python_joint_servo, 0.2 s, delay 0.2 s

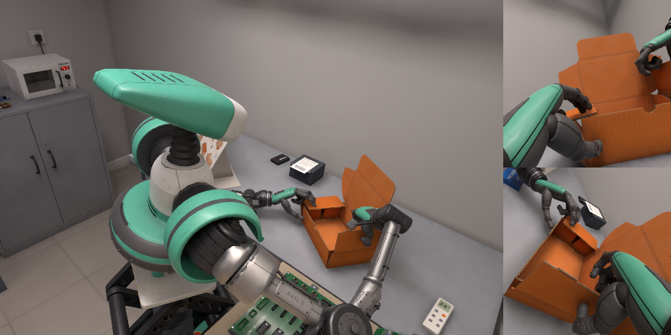R joints 56 47 -44 95 89 -66 -43, 544 -142 129, 14 10 -98, 30 94 14, 29, tips 16 17 107, 16 77 107, 6 44 74, -10 41 66, -22 39 60. L joints 2 35 -26 110 44 5 10, 503 76 68, 58 -66 -49, -65 -1 -76, 53, tips 15 -13 125, 24 -80 126, 9 -81 125, -10 -40 66, -21 -39 60. Torso joints 259. Base. Camera -129 -663 843, 39 75 -54, 90 -44 5
right.servo_j([0.978, 0.823, -0.775, 1.654, 1.550, -1.149, -0.744])
right.gripper.move(0.029)
right.move_thumb(0.016, 0.017, 0.107)
right.move_index(0.016, 0.077, 0.107)
right.move_middle(0.006, 0.044, 0.074)
right.move_ring(-0.010, 0.041, 0.066)
right.move_little(-0.022, 0.039, 0.060)
left.servo_j([0.028, 0.609, -0.458, 1.924, 0.773, 0.092, 0.173])
left.gripper.move(0.053)
left.move_thumb(0.015, -0.013, 0.125)
left.move_index(0.024, -0.080, 0.126)
left.move_middle(0.009, -0.081, 0.125)
left.move_ring(-0.010, -0.040, 0.066)
left.move_little(-0.021, -0.039, 0.060)
torso.move(0.259)
base.move(0.000, 0.000, 0.000)

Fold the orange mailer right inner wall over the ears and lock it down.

right.servo_j([0.842, 1.041, -0.586, 1.659, 1.791, -1.157, -0.987])
right.gripper.move(0.043)
right.move_thumb(0.016, 0.005, 0.122)
right.move_index(0.016, 0.088, 0.125)
right.move_middle(0.006, 0.044, 0.075)
right.move_ring(-0.011, 0.041, 0.066)
left.servo_j([0.036, 0.602, -0.468, 1.902, 0.779, 0.058, 0.177])
left.gripper.move(0.038)
left.move_middle(0.004, -0.053, 0.117)
base.move(0.000, 0.000, 0.001)
